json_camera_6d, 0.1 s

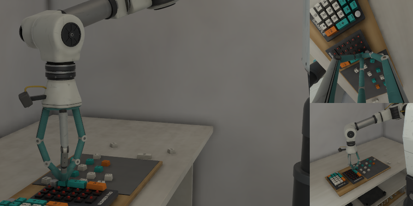R -189 150 1015, -1 98 19, -26 -19 95, 0, tips 0 -3 198, 5 4 198, -3 4 198. Base. Camera 399, 1 -98 -20
{"arm": {"position": [-0.189, 0.150, 1.015], "rotation": [-0.964, 0.041, -0.261, -0.264, -0.186, 0.946], "gripper": 0.000, "thumb": [0.000, -0.003, 0.198], "index": [0.005, 0.004, 0.198], "middle": [-0.003, 0.004, 0.198]}, "base": [0.000, 0.000, 0.000]}

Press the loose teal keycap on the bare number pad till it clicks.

{"arm": {"position": [-0.186, 0.137, 1.032], "rotation": [-0.972, 0.039, -0.231, -0.234, -0.194, 0.953], "gripper": 0.006, "thumb": [0.000, 0.002, 0.196], "index": [-0.004, -0.002, 0.194], "middle": [0.006, -0.003, 0.194]}, "base": [0.000, 0.000, 0.000]}
